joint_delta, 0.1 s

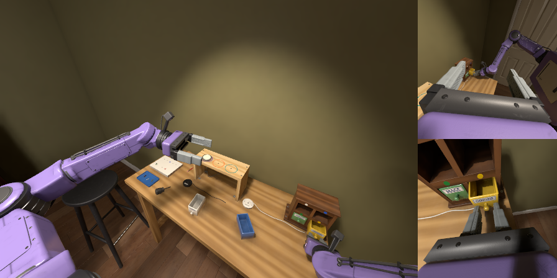R joints 112 23 24 106 3 59 125, 604 -220 866, 80 -10 -59, -13 -99 0, 29. L joints 161 85 32 110 14 -69 126, 457 226 1267, 17 -98 -12, -98 -17 0, 94. Torso joints 779. Base. Camera 131 41 1521, 78 40 -49, 45 -89 0

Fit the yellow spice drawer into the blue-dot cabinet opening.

R501501499504497503501540 B500500500
